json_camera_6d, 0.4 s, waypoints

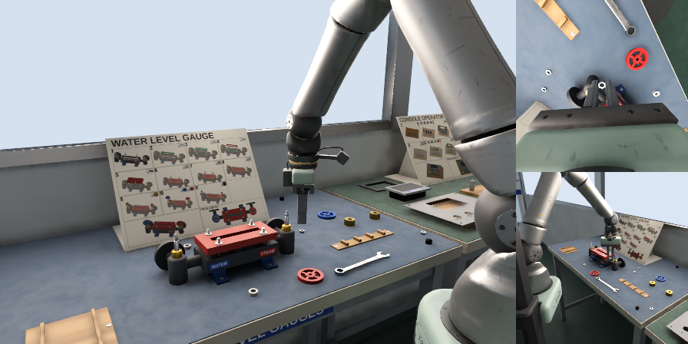R 102 105 864, 0 97 24, -10 24 -97, 12. Camera 1262, 0 -97 -24
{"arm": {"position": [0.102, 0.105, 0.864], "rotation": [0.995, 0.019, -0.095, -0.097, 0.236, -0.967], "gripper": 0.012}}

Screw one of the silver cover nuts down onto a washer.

{"arm": {"position": [0.056, 0.092, 0.844], "rotation": [0.988, -0.042, 0.146, 0.152, 0.234, -0.960], "gripper": 0.000}}
